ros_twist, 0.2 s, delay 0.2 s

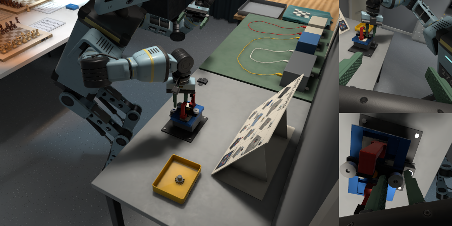R 486 -369 104, 0 0 -100, -99 -14 0, 29. L 462 67 261, -27 -94 -21, -96 27 4, 110. Base. Camera 610 -1293 870, -13 74 -66, 98 18 0

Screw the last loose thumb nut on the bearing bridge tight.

right_twist: {linear: {x: 0.000, y: 0.001, z: 0.001}, angular: {x: -0.01, y: 0.01, z: -0.01}}
right_gripper: {position: 0.015}
left_twist: {linear: {x: 0.000, y: 0.000, z: 0.000}, angular: {x: 0.00, y: 0.00, z: 0.00}}
left_gripper: {position: 0.110}
cmd_vel: {linear: {x: 0.000, y: 0.000}, angular: {z: 0.00}}
